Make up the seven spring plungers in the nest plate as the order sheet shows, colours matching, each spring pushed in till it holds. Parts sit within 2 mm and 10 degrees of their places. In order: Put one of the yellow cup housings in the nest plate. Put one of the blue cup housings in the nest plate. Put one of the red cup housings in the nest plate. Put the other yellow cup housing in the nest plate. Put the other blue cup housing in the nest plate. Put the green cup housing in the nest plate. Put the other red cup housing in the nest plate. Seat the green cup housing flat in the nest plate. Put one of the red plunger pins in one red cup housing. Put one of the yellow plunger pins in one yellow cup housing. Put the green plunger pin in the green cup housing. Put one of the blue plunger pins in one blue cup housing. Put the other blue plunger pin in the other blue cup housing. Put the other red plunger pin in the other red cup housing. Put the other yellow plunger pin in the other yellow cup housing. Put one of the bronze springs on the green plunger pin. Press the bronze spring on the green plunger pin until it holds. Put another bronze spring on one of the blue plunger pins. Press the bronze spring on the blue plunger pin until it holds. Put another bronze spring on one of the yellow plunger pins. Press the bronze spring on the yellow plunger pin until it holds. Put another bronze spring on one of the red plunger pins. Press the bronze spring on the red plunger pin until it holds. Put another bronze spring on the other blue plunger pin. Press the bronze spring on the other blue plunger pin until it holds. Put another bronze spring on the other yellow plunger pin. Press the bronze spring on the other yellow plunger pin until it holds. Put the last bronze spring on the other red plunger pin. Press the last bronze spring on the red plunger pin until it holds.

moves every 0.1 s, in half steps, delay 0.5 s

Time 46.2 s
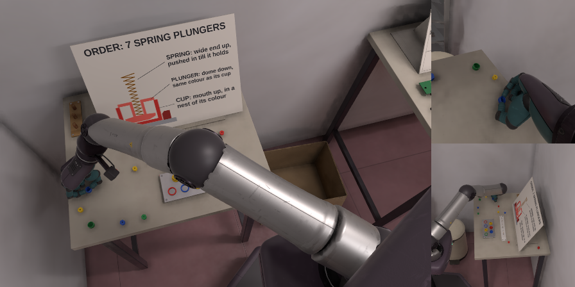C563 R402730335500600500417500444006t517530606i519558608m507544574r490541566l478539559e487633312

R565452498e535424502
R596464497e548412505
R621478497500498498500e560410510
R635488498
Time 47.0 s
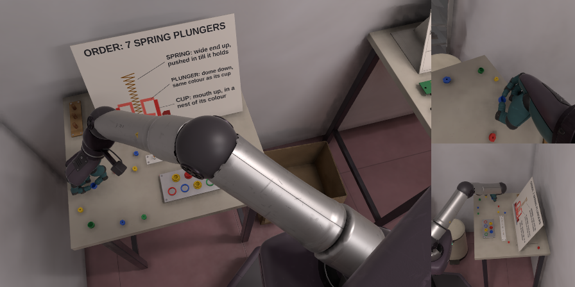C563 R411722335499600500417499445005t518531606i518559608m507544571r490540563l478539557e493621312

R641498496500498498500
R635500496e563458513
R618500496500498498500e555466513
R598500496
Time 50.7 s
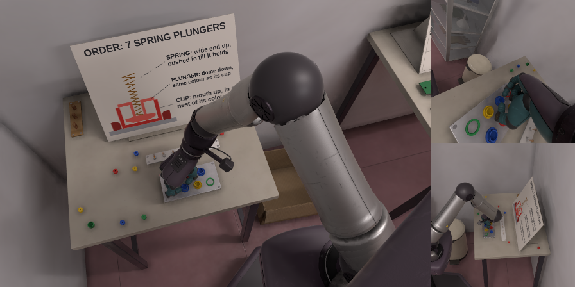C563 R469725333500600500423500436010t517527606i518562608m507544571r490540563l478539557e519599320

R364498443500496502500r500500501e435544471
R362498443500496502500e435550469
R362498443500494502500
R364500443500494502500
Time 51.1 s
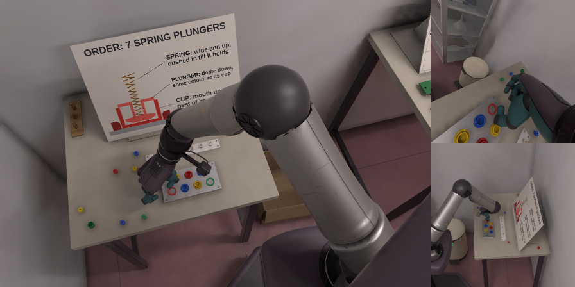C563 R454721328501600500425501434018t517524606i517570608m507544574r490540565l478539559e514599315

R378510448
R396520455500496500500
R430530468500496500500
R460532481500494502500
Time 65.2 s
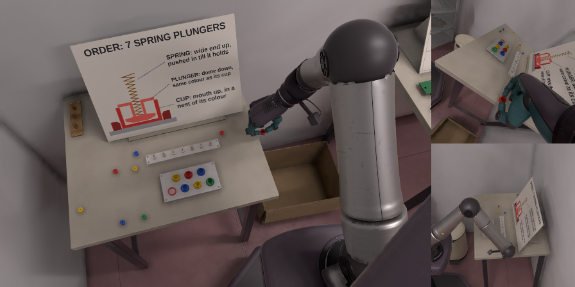C563 R524720371500600500404500473006t517531606i518559608m507544571r490541563l479539557e545597333

R375498419500484502500
R375498419500484500500
R378498421500484500500
R380500424500484500500
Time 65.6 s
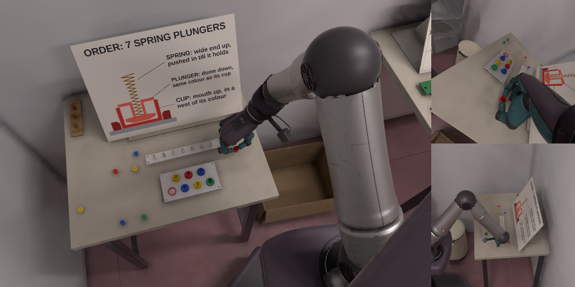C563 R504720358501600500407501464006t517531606i518559608m507544571r490541563l479539557e537594326

R395500431500484502500
R411500441500484502500
R433502455500484502500
R453502468500484502500
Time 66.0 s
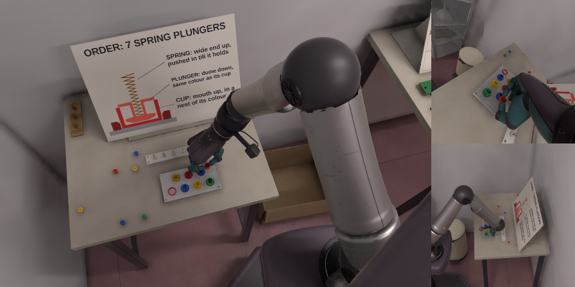C563 R483720345500600500411500455006t517531606i518559608m507544571r490541563l479539557e529594321

R472502480500488500500
hold
hold
hold
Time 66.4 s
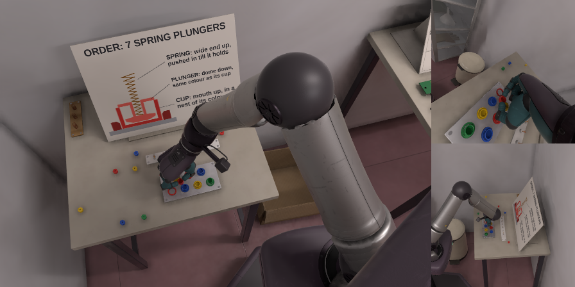C563 R466721335500600500415500447006t517531606i518559608m507544571r490541563l479539557e521595317

hold
hold
hold
hold
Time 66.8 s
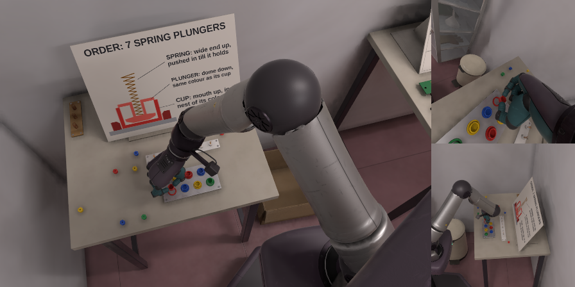C563 R461721332500600500419500442006t517531606i518559608m507544571r490541563l479539557e517597316

R501506498
R501512498
R501522498
R502526500
R502522500500496500500
R502516500500492502500
R501510498500490502500
R501508498500490500500
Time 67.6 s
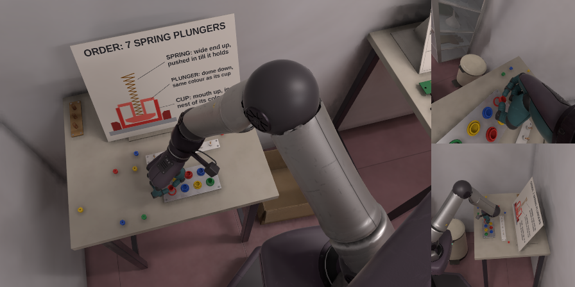C563 R461723332500600500419500442006t517531606i518559608m507544571r490541563l479539557e517597316

R501504498500492500500
hold
hold
hold
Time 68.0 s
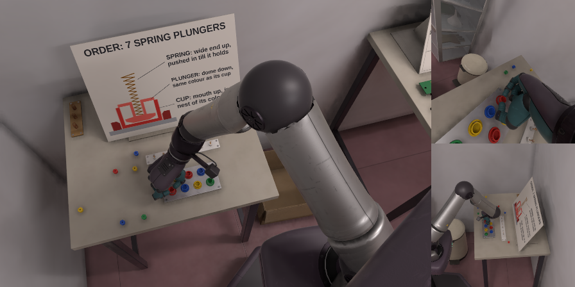C563 R461726332500600500420500440006t517531606i518559608m507544571r490541563l479539557e515600318

R502498500r500500499
R504496501i500499500r500500501
R506488501t500498500i500502500r500500501
R513478501t500495500i500505500r500500501
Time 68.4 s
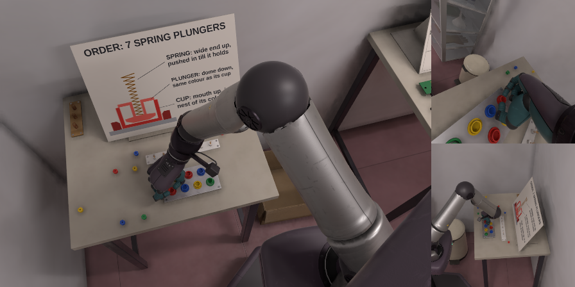C563 R461727331500600500423500437005t517531606i518559607m507544571r490541563l479539557e514601319

R531468507500496500500r500500499
R554466511500494500500t500499500i499505500m500500501r500500501l500500501
R585474518500492500500m500500502l500500502
R607484525500492500500t500501500i499502500m500500503e551476514
R611496524500492500500i500501500r500500501
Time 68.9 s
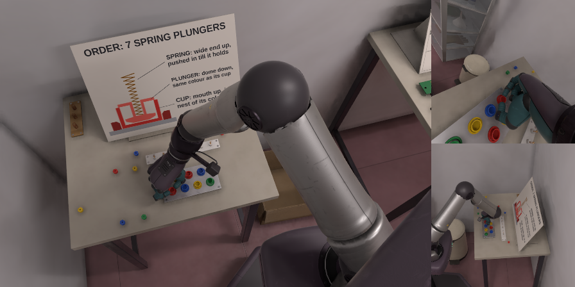C563 R462726332500600500423500436007t517530606i518560608m507544571r490541564l479539557e515601319

R600504523500492500500l500500501
R574512515
R548516509m499500501
R526516504
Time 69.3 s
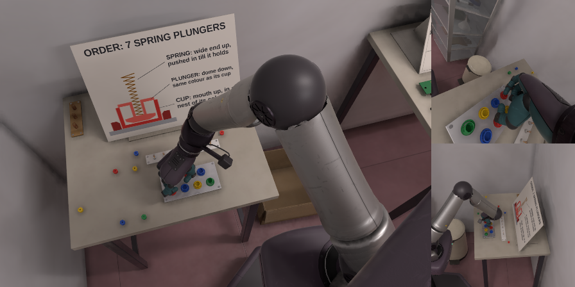C563 R471722334500600500425500434012t517527606i517566608m507544572r491541565l479539558e519597318

R513514501
R506514501
R504514499
R501514498
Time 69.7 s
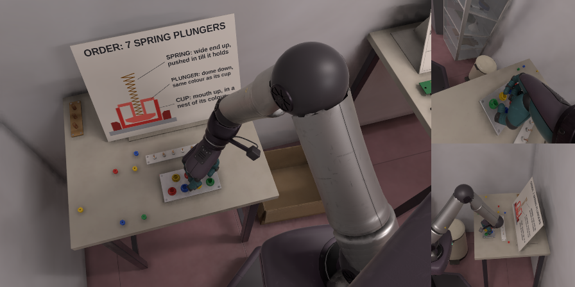C563 R485722338500600500427500431013t517527606i518566608m507544574r491541566l479539559e526595321

R501510498
hold
hold
hold
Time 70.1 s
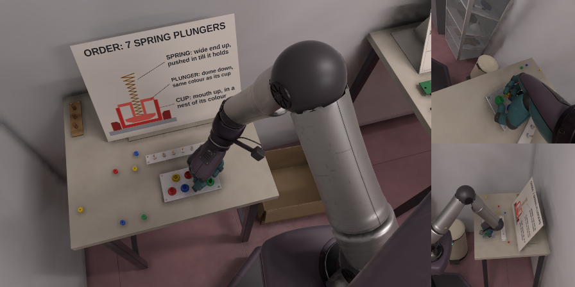C563 R488725338500600500428500431013t517527606i518567608m506544574r491541566l479539559e526596323

Rt500505500i500495500
hold
Ri500495500
hold
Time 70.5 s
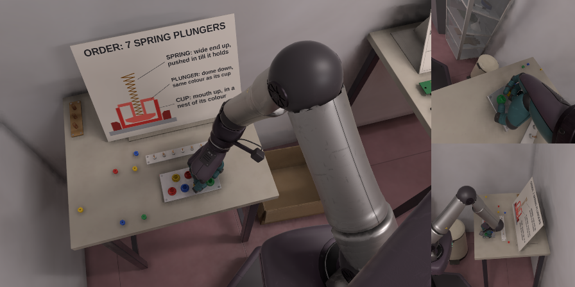C563 R488727338500600500428500431013t517527606i518567608m506544574r491541566l479539559e526598324

Ri500499500
Rt500498500i500498499m500500499r500500499l500500499
Rm500500498r499500498l500500498
Rt500499500i500497499m500500497
Rr500500498
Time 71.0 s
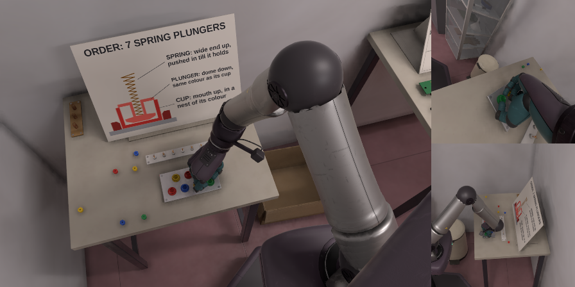C563 R488727338500600500428500431006t517532606i518563608m506544574r491541566l479539559e526598324

Rt500501500i500498500l500501499
Rm500500499
hold
Rt500501499i500498499
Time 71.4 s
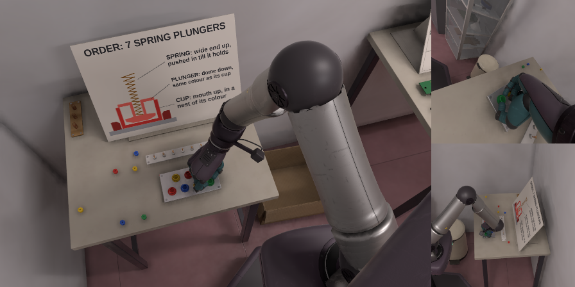C563 R488727338500600500428500431007t517530606i518561608m506543573r490540564l479539558e526598324

hold
hold
Ri500499500
Rt500500501i500500501
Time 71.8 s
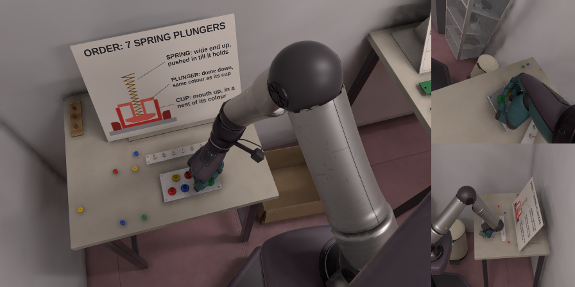C563 R488727338500600500428500431005t517531606i518560608m506543571r490540563l478540557e526598324

Rt500497500i500502500
Rt500495501i500505500
hold
Rt500499500i499504500m500500501r500500501l500500501
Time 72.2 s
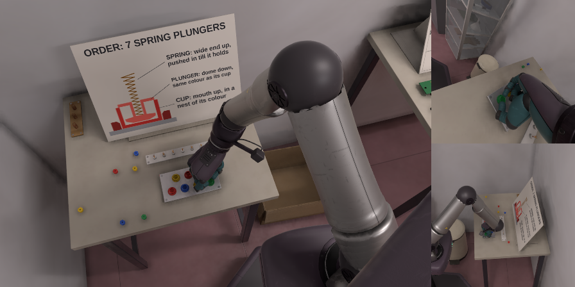C563 R488727338500600500428500431005t517531606i518560607m506543570r490540563l478540557e526598324

Rm500500503r500500502
Rl500500501
Rm500500502r500500502l500500501
Rm500500501
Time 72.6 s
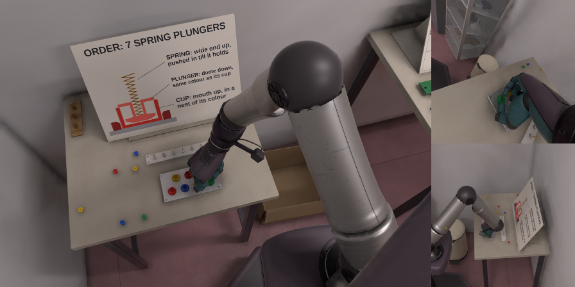C563 R488727338500600500428500431010t517528607i518563608m506543570r490540563l478540557e526598324

R502492501500502500500m500500501
R503482503l501499501
R506472517500512500500
R511466534500524500500
R517470562500538500500
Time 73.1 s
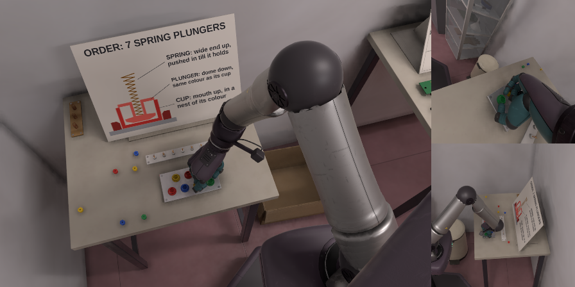C563 R488727338500600500428500431012t517528606i517566608m506543573r490540565l478540558e526598324

R521480585500544500500
R526490605500548500500
R528496615500548500500
R529498618500548502500
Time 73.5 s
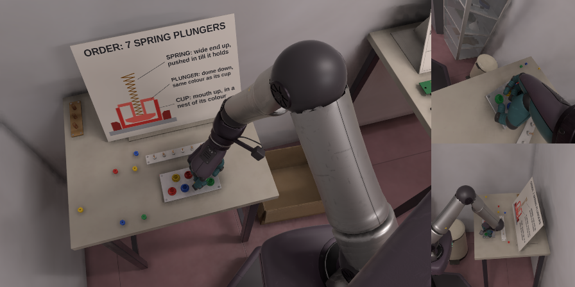C563 R488724340500600500425500434012t517528606i517566608m506543574r490540566l479539559e526596323

R529500617502548501500
R526506607502548500500e519524535
R524518589502548500500e514524534
R518526564500548500500
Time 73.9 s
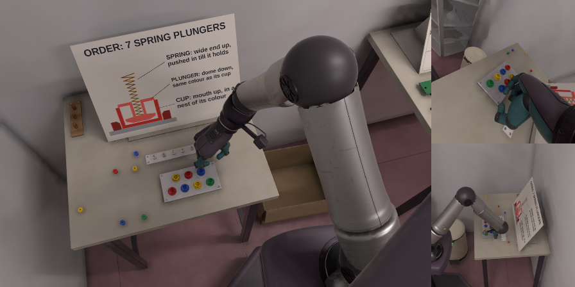C563 R491721353500600500412500453012t517528606i517566608m506543574r490540566l479539559e530595324

R511530538500550502500
R507524519502540501500
R503514505502526500500
hold
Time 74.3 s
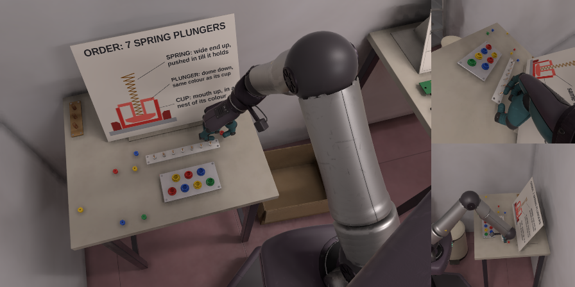C563 R495722372500600500402500479012t517528606i517566608m506543574r490540566l479539559e532599330

hold
hold
hold
hold
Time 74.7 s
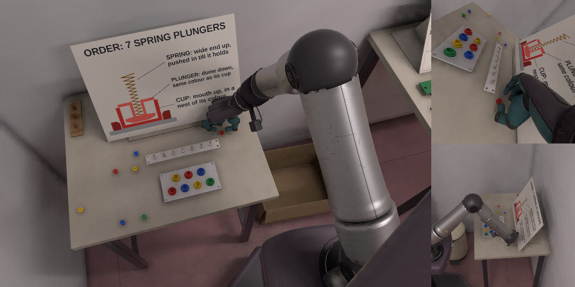C563 R497726379500600500400500504012t517528606i517566608m506543574r490540566l479539559e534602333

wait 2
R503506497t500505500i500495500
R505512497500502500500
R505512497i500495500
R503508497t500502500i501495500
Ri501495500
Rt500502500i501495500
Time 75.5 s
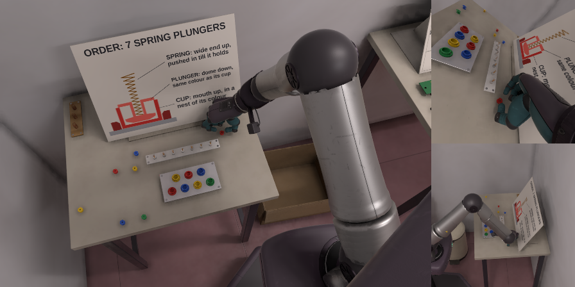C563 R497727379500600500400500507012t517528606i517566608m506543574r490540566l479539559e534601333

Rt500503500i500495500
Rt500499499i500499499
Rt500500499i500499498m500500499r500500499l500500499
Rm500500498r500500498l500500498
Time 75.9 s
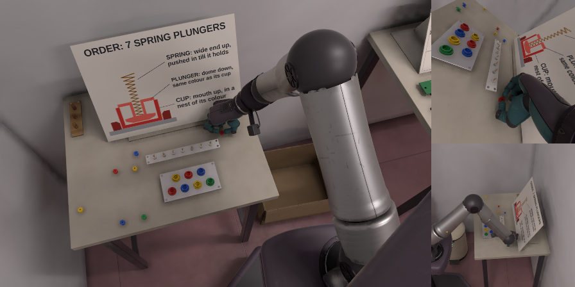C563 R497729378500600500400500508003t517533606i518560608m506543574r490540566l479539559e534602334

Rt500502500i500498500
R502496500m500500498r500500498
R501490498l500501499
R499480496500496502500
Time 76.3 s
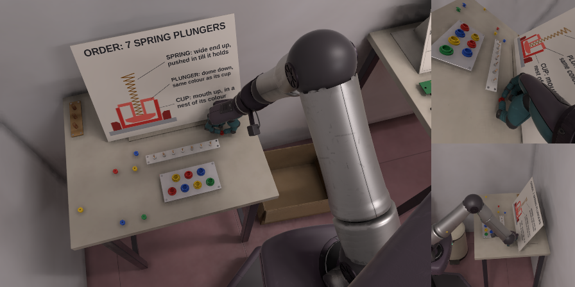C563 R497729378500600500400500508002t517533606i519557608m506543574r490540566l479539559e534602334

R493462489500486502500
R486448477500474500500
R470450454500466500500
R451460428500460500500
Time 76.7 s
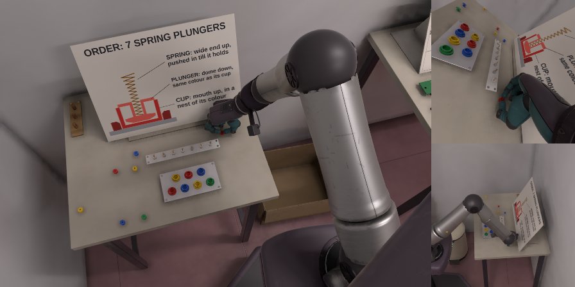C563 R497729378500600500400500508001t517534606i519556608m506543571r490540563l479539557e534602334

R438476406500458500500
R429488394500458500500
R426494391500458500500
R429498394500458500500
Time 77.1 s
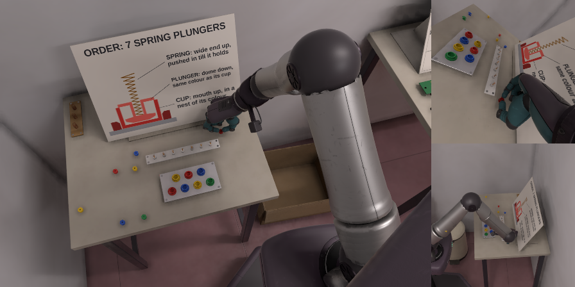C563 R496723376500600500400500499001t517534607i519556608m506543571r490540563l478540557e534600331

R438498406500460500500
R448498422500460500500
R463498441500460500500
R473498459498460500500
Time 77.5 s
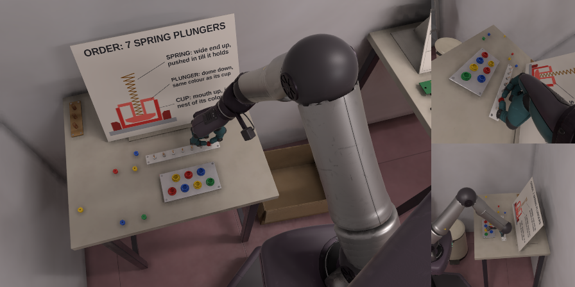C563 R485719362500600500403500476001t517534607i519556608m506543571r490540563l478540557e530596325

R486498477498470500500
hold
hold
hold
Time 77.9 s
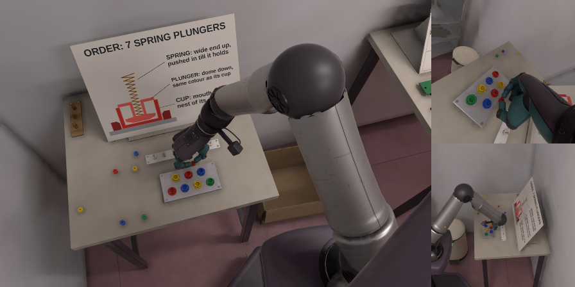C563 R475719347500600500411500455001t517534607i519556608m506543571r490540563l478540557e525595320

hold
R501498498
hold
hold
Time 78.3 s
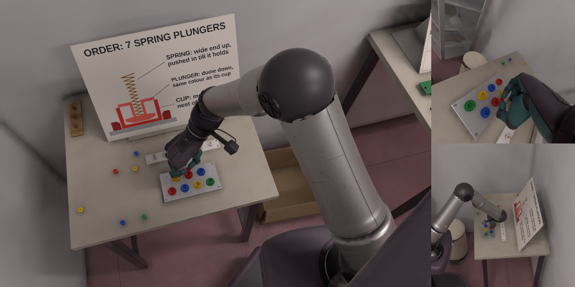C563 R473719344500600500419500442001t517534607i519556608m506543571r490540563l478540557e522596320

hold
R501504498
R500510498
R500518498
R500522498
R501520498502498500500
R501516498502496500500
R501512498500494500500e499512513
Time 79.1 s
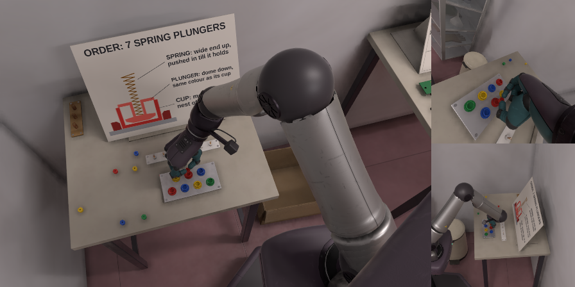C563 R472719344500600500419500441001t517534607i519556608m506543571r490540563l478540557e522597320

R501510498500492500500
R502508500500492502500
R502508500500492502500
hold
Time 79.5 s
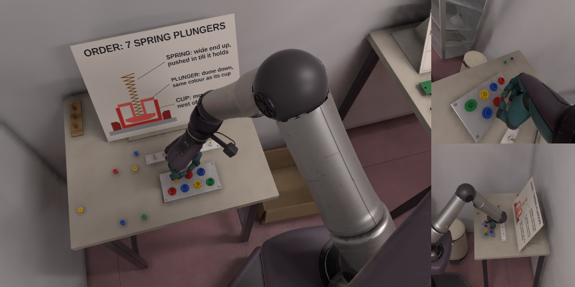C563 R472723343500600500419500441001t517534607i519556608m506543571r490540563l478540557e520599321

R501502498500496500500
R501500498
hold
hold
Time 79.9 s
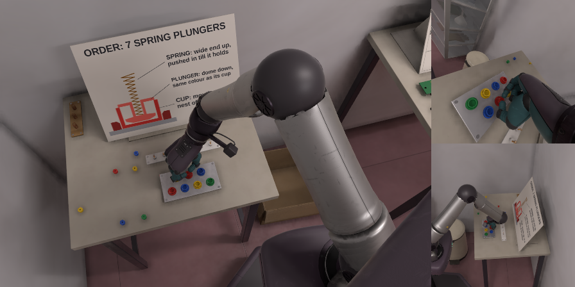C563 R472725343500600500422500438001t517534607i519556608m506543571r490540563l478540557e520600323

R502498500
Rt500499500i500500501
R504498501t500498500i500502500
R504496501t500495500i499505500
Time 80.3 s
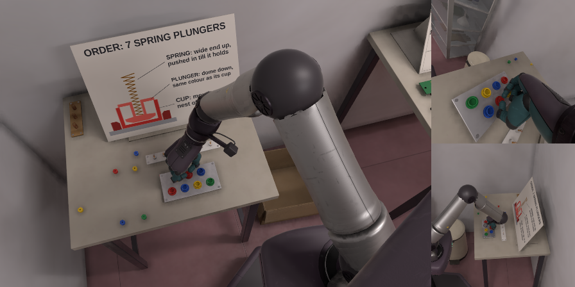C563 R472725343500600500423500436001t517534606i519556608m506543571r490540563l478540557e520601324

R499488502t500491501i499511499m500500501r500500501l500500501
R488480501t500496500i499509500m500500502r500500502
R464476505l500500502
R436476508m500500502r500500502
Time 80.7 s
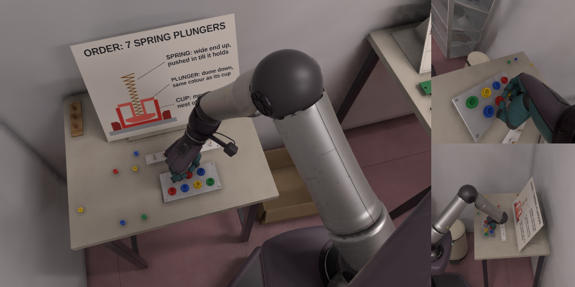C563 R472725343500600500423500436001t517533606i519556608m506543571r490540563l478540557e520601324

R406484513
R383490517l500499501
R370496517
R367500518m500501501
